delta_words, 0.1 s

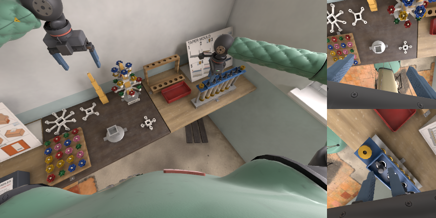R 272 597 576, 0 100 0, 3 0 100, 28. L -311 370 422, 0 100 0, 99 0 12, 110. Base. Camera 841, 0 85 52, 100 0 0

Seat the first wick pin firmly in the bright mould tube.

R right 1 down 6 near 1 L right 0 B500500500
